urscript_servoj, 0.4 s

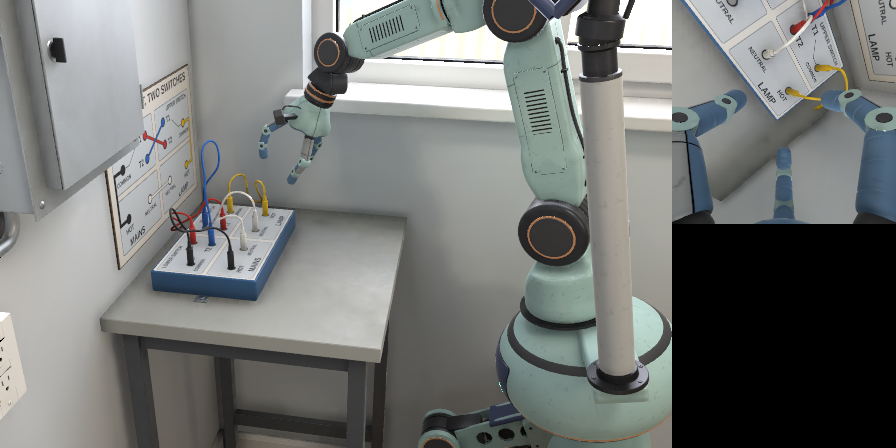R joints 20 -2 105 16 41 32, 486 -136 973, 42 -3 -91, 43 -87 23, 80, tips 0 -48 146, 42 24 146, -42 24 146. Torso joints 108. Base. Camera 167 1156 1465, 15 -89 -43, -99 -17 1
servoj([0.3518, -0.0269, 1.8377, 0.2789, 0.7182, 0.5637])
rq_move(111)
set_thumb([0.000, -0.048, 0.146])
set_index([0.042, 0.024, 0.146])
set_middle([-0.042, 0.024, 0.146])
set_torso([0.108])
set_base([0.000, 0.000, 0.0000])

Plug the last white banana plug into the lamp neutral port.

servoj([0.1634, -0.1620, 1.9665, 0.1952, 0.6077, 0.2991])
rq_move(109)
set_thumb([0.000, -0.049, 0.146])
set_middle([-0.042, 0.024, 0.147])
